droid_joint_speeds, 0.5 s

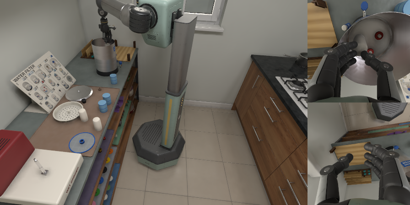R joints 141 66 -136 117 -84 17 27, 438 -404 1222, 0 -1 -100, -28 96 -1, 25, tips 0 -23 145, 23 21 147, 0 21 146, -23 20 146. L joints 97 -16 -113 46 -77 22 74, 598 -93 1113, 0 1 -100, -20 98 1, 7, tips 0 14 145, 23 -12 147, 0 -11 146, -23 -12 147. Torso joints 924. Base. Camera -417 1084 1723, 31 -69 -66, -90 -44 3

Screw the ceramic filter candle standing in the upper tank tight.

[0.00, 0.00, 0.00, -0.01, 0.00, 0.00, -0.01, 0.80, 0.000, 0.000, 0.000, 0.000, 0.000, 0.000, 0.000, 0.000, 0.000, 0.000, 0.000, 0.000, -0.06, -0.02, 0.02, -0.06, -0.01, -0.04, 0.13, 0.94, 0.000, 0.000, 0.000, 0.000, 0.000, 0.000, 0.000, 0.000, 0.000, 0.000, 0.000, 0.000, 0.000, 0.000, 0.000, 0.000]
